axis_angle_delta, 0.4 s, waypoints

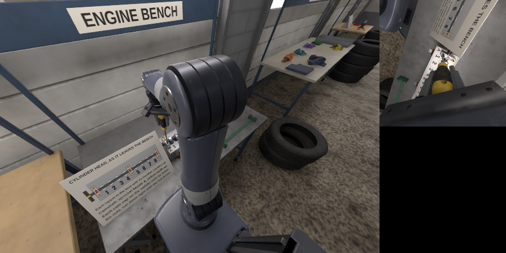R 414 -77 326, 0 0 -100, 72 69 0, 34. Base. Head -40 48. Camera 1 102 778, 51 -43 -74, -65 -76 0

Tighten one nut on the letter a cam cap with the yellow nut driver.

position: 0.0 0.1 0.0; rotation: 0.00 0.00 -1.00 55.1; gripper: 0.0
base: 0.0 0.0 0.0
head: 0.2 0.0
